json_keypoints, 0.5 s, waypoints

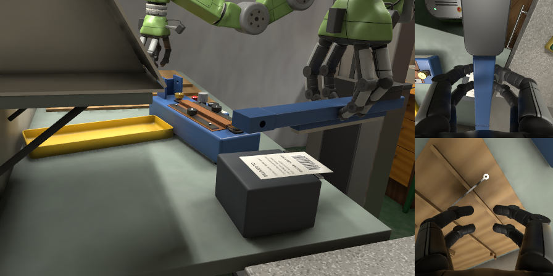R 484 -284 104, 4 -5 -100, 77 63 0, 30, tips 18 -23 131, 18 23 131, -18 23 131, -18 -23 131. L 483 395 160, 0 0 -100, 1 100 0, 29, tips 18 22 146, 18 -23 146, -18 -23 146, -18 22 146. Base. Camera 926 732 292, -50 -79 -35, -85 52 5
{"right": {"points": [479.2, -277.0, 224.1, 464.4, -299.4, 104.5, 503.3, -267.6, 104.2], "thumb": [18.4, -23.2, 130.9], "index": [18.4, 23.0, 131.0], "middle": [-18.4, 23.3, 130.8], "ring": [-18.4, -23.3, 130.9]}, "left": {"points": [482.7, 395.0, 280.1, 482.9, 419.4, 160.1, 482.6, 370.6, 160.1], "thumb": [18.5, 22.0, 145.7], "index": [18.4, -22.8, 145.8], "middle": [-18.4, -22.8, 145.8], "ring": [-18.4, 22.1, 145.8]}, "base": [0.0, 0.0, 0.000]}

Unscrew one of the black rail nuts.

{"right": {"points": [486.5, -76.7, 254.0, 463.8, -94.8, 134.8, 513.6, -87.8, 134.9], "thumb": [18.4, -22.8, 130.9], "index": [18.4, 23.1, 130.9], "middle": [-18.4, 23.1, 130.7], "ring": [-18.4, -22.9, 130.8]}, "left": {"points": [482.7, 395.3, 281.1, 483.0, 412.3, 161.0, 482.7, 378.1, 161.1], "thumb": [18.4, -11.8, 127.8], "index": [18.4, 23.0, 117.6], "middle": [-18.4, 22.7, 117.2], "ring": [-18.4, -22.9, 118.3]}, "base": [0.1, 0.0, 0.000]}
